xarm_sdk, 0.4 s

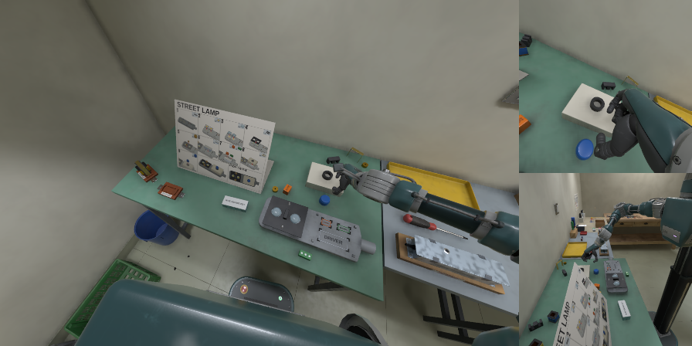R 522 -200 945, 7 25 -97, 98 -21 1, 26, tips 15 16 111, 17 71 107, 6 43 73, -10 40 65, -21 39 59. Base. Camera 123 10 1510, 56 12 -82, 20 -98 0
arm.set_servo_cartesian([521.8, -200.4, 945.1, 179.3, -14.7, 77.9])
arm.set_gripper_position(228)
arm.move_thumb(15.5, 16.3, 111.2)
arm.move_index(16.9, 71.0, 106.8)
arm.move_middle(6.5, 43.1, 73.5)
arm.move_ring(-9.8, 40.0, 65.0)
arm.move_little(-21.5, 39.3, 58.7)
base.move(0.0, 0.0, 0.0)

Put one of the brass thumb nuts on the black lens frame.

arm.set_servo_cartesian([596.5, -275.4, 935.1, 178.9, -8.9, 76.0])
arm.set_gripper_position(191)
arm.move_thumb(17.1, 20.5, 106.9)
arm.move_index(16.6, 70.4, 107.2)
arm.move_middle(5.7, 43.1, 74.0)
arm.move_ring(-10.7, 40.0, 66.0)
arm.move_little(-21.5, 39.3, 59.7)
base.move(0.0, 0.2, 0.0)
